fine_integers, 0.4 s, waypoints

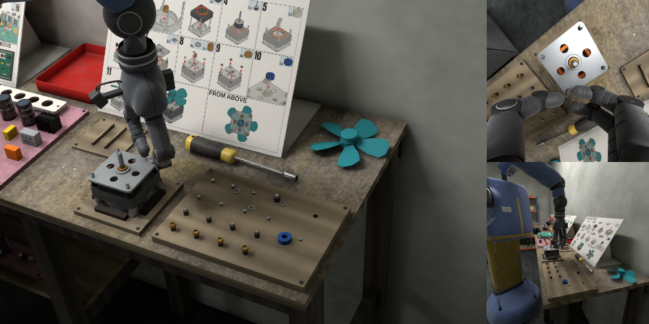R 668 20 67, -1 -1 -100, -32 95 -1, 12, tips 0 -18 158, 15 17 161, -15 16 160. Camera 787 -917 766, 2 79 -62, 99 -9 -7
66784,1972,6695,5099,-30923,126,1234,0,-1822,15842,1517,1705,16051,-1517,1617,15994

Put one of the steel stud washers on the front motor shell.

66749,1999,6885,5099,-30923,127,1806,0,-2119,15843,1517,1998,15955,-1517,2001,15988
